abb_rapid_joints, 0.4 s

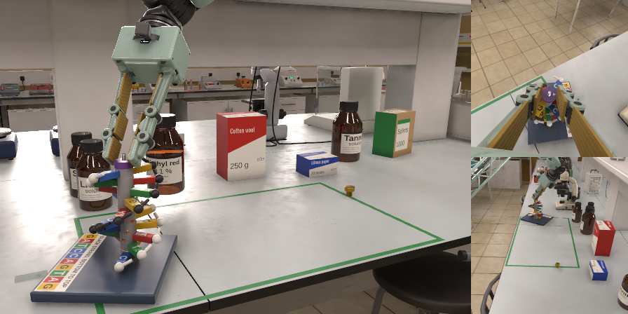R joints 36 54 67 43 64 -108, 957 -413 1126, 40 47 -79, 77 -64 1, 33. Torso joints 219. Base. Camera 1090 321 1296, -41 -88 -24, -91 42 1
MoveAbsJ [35.9,53.9,66.9,43.5,63.9,-107.9], vmax, fine, tool0;
g_MoveTo 32.8;
Set_torso [218.6];
Set_base [0.0,0.0,0.0];

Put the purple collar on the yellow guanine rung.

MoveAbsJ [35.9,54.3,66.0,43.0,64.8,-107.5], vmax, fine, tool0;
g_MoveTo 46.9;
Set_base [-0.1,0.0,0.0];
